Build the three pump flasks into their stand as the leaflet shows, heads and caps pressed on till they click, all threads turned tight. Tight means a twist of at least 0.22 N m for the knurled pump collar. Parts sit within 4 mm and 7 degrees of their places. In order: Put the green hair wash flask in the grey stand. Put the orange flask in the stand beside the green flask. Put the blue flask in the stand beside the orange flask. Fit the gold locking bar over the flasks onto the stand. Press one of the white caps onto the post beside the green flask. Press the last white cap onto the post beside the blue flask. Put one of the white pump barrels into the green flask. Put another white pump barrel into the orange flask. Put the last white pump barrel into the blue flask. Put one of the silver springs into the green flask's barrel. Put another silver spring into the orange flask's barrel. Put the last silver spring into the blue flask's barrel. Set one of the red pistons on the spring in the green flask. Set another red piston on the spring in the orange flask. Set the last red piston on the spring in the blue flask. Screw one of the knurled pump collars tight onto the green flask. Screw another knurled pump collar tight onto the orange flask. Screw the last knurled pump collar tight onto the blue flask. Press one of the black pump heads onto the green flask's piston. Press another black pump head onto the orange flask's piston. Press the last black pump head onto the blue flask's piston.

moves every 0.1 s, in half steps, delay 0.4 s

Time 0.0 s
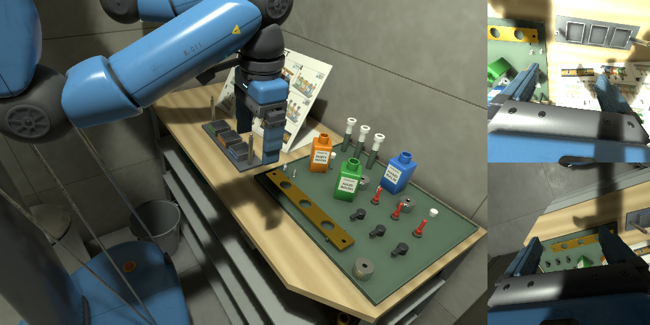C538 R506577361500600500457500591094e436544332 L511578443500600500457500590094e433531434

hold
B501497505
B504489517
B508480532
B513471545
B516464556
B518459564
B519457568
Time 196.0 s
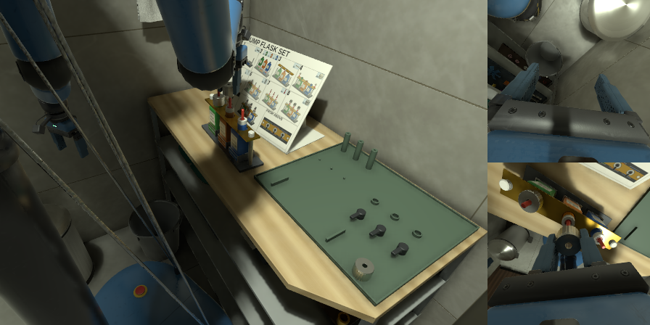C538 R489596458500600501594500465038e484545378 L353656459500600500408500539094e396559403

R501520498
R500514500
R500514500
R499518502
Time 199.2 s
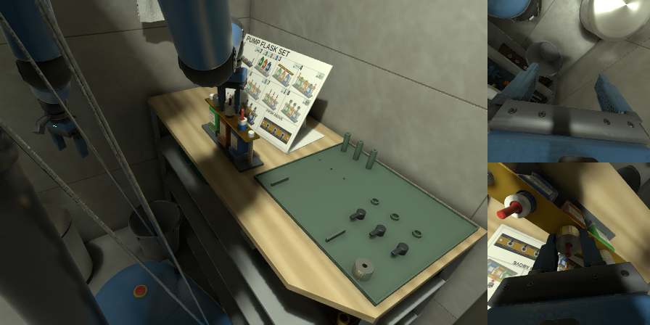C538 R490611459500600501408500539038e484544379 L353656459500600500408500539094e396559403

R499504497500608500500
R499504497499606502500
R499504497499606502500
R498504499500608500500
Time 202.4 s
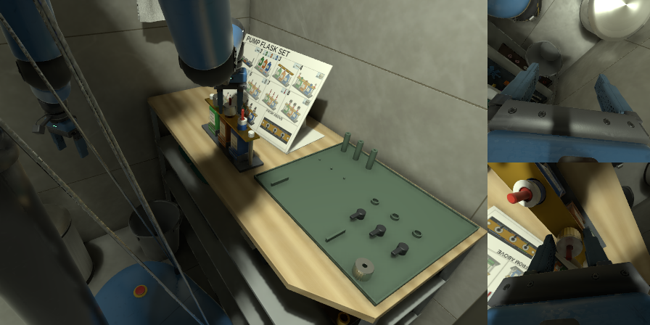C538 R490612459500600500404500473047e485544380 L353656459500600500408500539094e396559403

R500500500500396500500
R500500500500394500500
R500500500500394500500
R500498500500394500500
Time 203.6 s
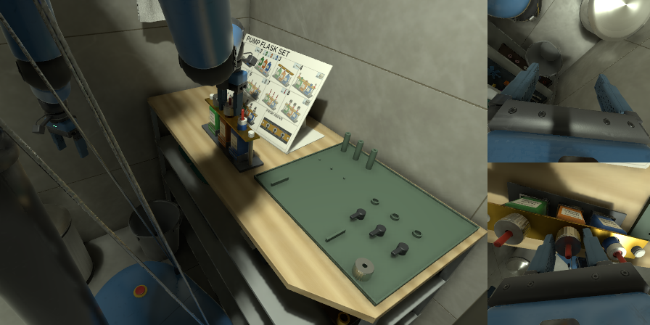C538 R490612459500600499590500457047e484544380 L353656459500600500408500539094e396559403

hold
hold
hold
hold
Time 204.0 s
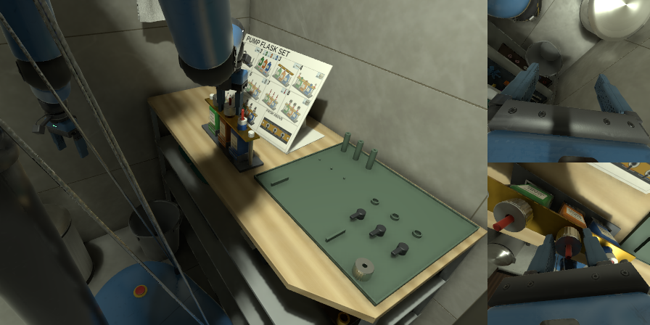C538 R490612459500600500594500465047e484544380 L353656459500600500408500539094e396559403

hold
hold
hold
R501500498500546500500
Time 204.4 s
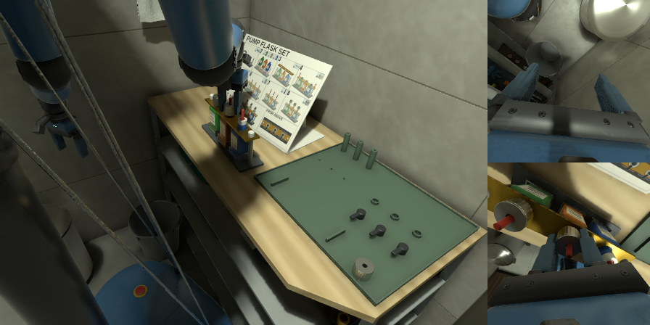C538 R490612459500600500594500465038e484544380 L353656459500600500408500539094e396559403

R501500498500590500500
R501500498498604499500
R500500500498606499500
R501500498500606500500
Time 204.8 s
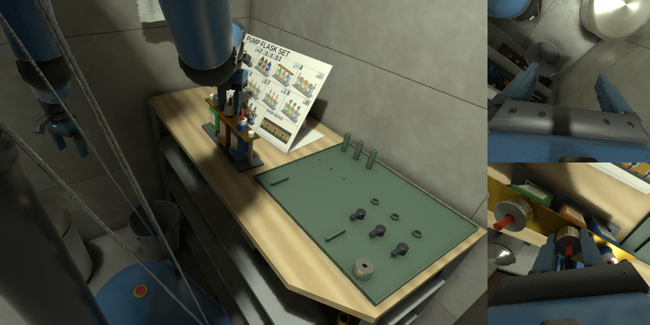C538 R490612459500600500587500451038e484544379 L353656459500600500408500539094e396559403

R501500498500606500500
R501500498500606500500
R501500498498606499500
R501500498498606499500
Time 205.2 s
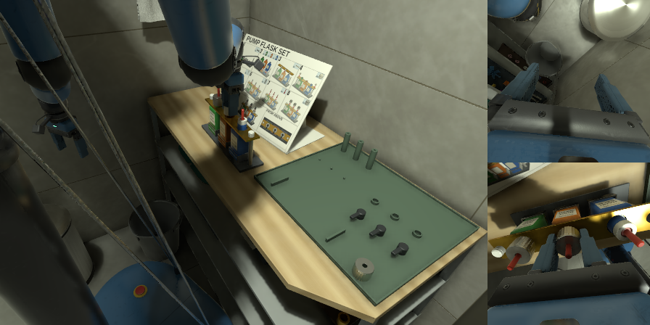C538 R490612459500600500525500403038e484544379 L353656459500600500408500539094e396559403

R501500498500606500500
R501500498500606500500
R501500498498606499500
R501502498498606499500
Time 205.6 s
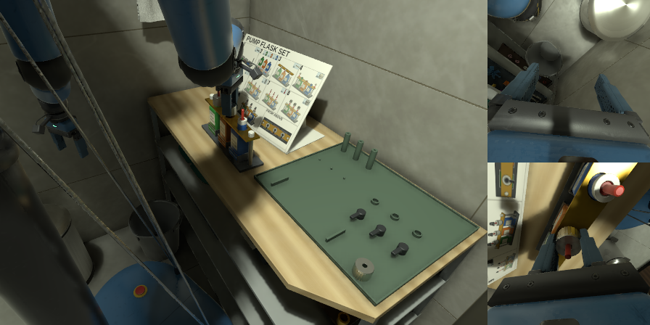C538 R490612459500600500447500415038e484544379 L353656459500600500408500539094e396559403

R501500498500606500500
R501500498500604500500
R501500498500604500500
R501502498498606499500
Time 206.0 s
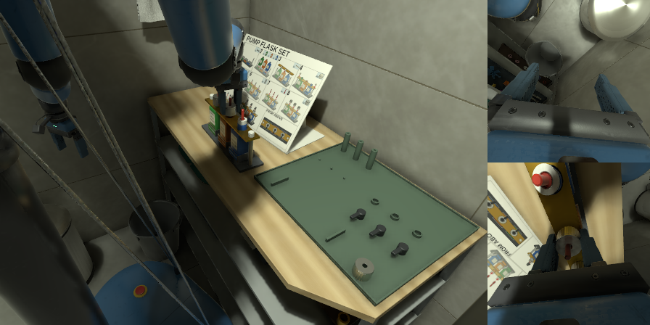C538 R490612459500600500402500480038e484544380 L353656459500600500408500539094e396559403

R501502498498606499500
R499500497500606500500
R499500497500606500500
R501502498498606499500
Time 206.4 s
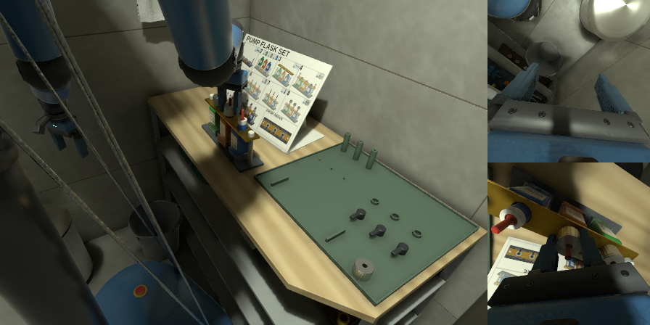C538 R490612459500600500418500557038e484544380 L353656459500600500408500539094e396559403

R501502498500606500500
R501500498500606500500
R501500498500606500500
R501502498500606500500
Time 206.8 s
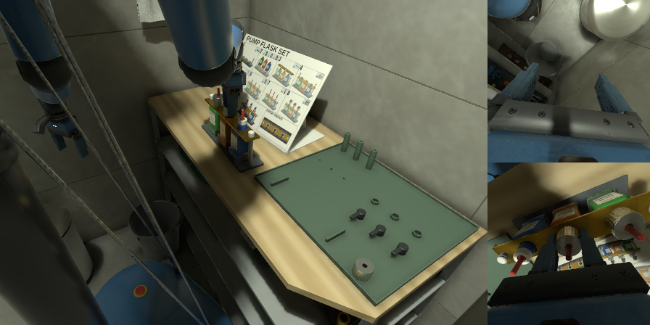C538 R490612459500600500486500599038e484544380 L353656459500600500408500539094e396559403

R501502498498606499500
R501500498498606499500
R501500498500598500510
R501500498500560500509
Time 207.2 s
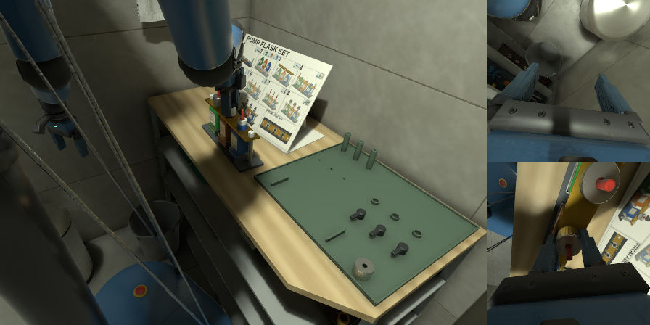C538 R490613459500600501562500578038e484544379 L353656459500600500408500539094e396559403

R501500498498520499500
hold
R500500500
R499498502500500500500
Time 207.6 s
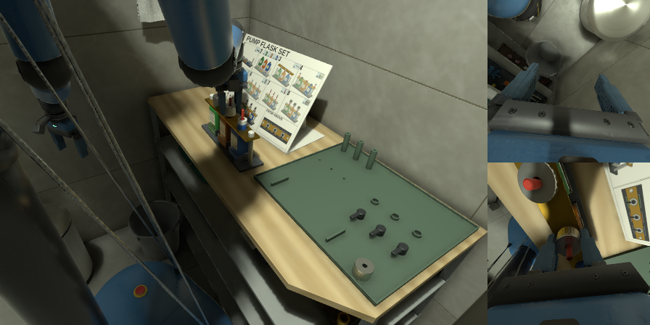C538 R490613459500600501597500523038e484544379 L353656459500600500408500539094e396559403

R499498502500492500500
R500498500500454500500
R500500500500414500500
R500500500500398500500
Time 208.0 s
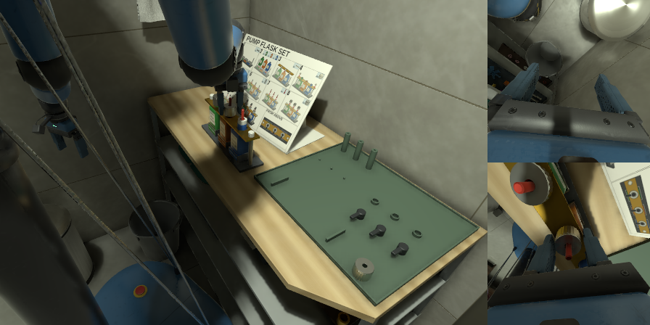C538 R490613459500600500598500522047e484544380 L353656459500600500408500539094e396559403

R500500500500396500500
R500500500500394500500
R500500500500394500500
R500498500500394500500
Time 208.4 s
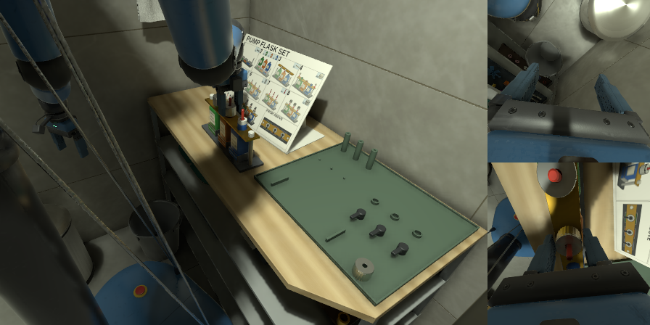C538 R490613459500600500572500569047e484544380 L353656459500600500408500539094e396559403

R500498500500394500500
R499500497500394500500
R499500497500394500500
R500500500500394500500
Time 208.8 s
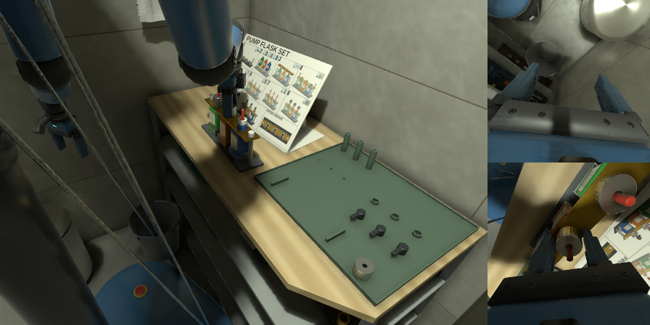C538 R490613459500600500499500600047e484544380 L353656459500600500408500539094e396559403

R500500500500394500500
R500500500500394500500
R500500500500394500500
R500500500498394499500
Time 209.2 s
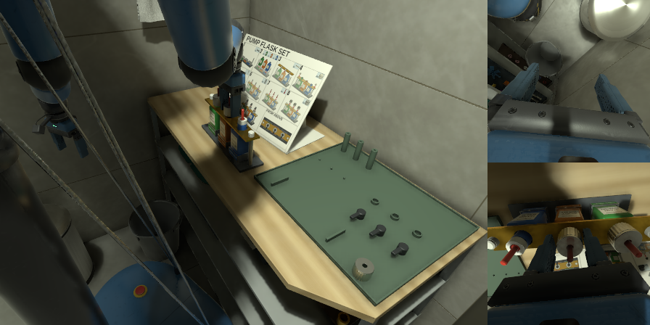C538 R490613459500600500426500568047e484544379 L353656459500600500408500539094e396559403

R500498500498396499500
R500498500500394500500
R500498500500394500500
R500500500500394500500
